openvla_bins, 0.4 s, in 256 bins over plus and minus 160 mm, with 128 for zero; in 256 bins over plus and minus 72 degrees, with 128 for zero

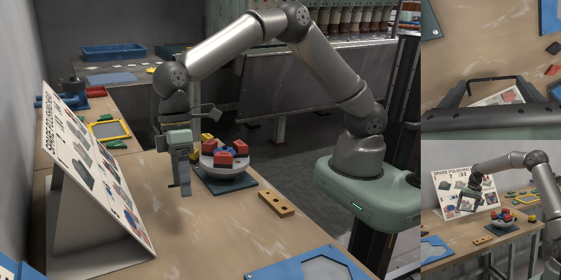R -61 97 713, 9 99 10, 24 8 -97, 93. Base. Camera 471, 1 -91 -41

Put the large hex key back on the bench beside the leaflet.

122 148 116 144 104 127 194 128 128 128
